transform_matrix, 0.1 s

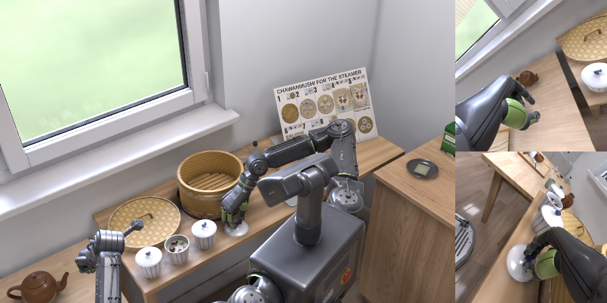R 399 -159 30, 0 1 -100, 27 96 1, 11, tips 15 32 125, 24 58 126, 6 59 126, -10 40 65, -21 39 59. L 460 329 191, 0 0 -100, -100 1 0, 7, tips 15 -31 124, 15 -62 126, 7 -44 74, -10 -40 66, -21 -39 59. Base. Camera -427 759 1263, 54 -59 -60, -76 -65 -5
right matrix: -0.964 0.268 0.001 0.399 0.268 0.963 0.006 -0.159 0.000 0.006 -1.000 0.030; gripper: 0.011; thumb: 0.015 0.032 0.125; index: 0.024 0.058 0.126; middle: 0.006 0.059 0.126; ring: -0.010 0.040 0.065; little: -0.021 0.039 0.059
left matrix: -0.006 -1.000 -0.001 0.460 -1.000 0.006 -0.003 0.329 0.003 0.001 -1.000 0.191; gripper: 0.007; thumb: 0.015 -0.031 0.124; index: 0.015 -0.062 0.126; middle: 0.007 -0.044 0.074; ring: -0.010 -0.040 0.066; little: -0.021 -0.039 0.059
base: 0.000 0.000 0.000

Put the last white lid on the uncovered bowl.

right matrix: -0.964 0.268 0.001 0.400 0.268 0.964 0.006 -0.159 0.000 0.006 -1.000 0.032; gripper: 0.000; thumb: 0.016 0.044 0.122; index: 0.023 0.052 0.124; middle: 0.006 0.056 0.124; ring: -0.010 0.040 0.062; little: -0.020 0.039 0.056
left matrix: -0.006 -1.000 -0.001 0.460 -1.000 0.006 -0.002 0.329 0.002 0.001 -1.000 0.191; index: 0.015 -0.062 0.125; ring: -0.010 -0.040 0.065; little: -0.022 -0.039 0.059
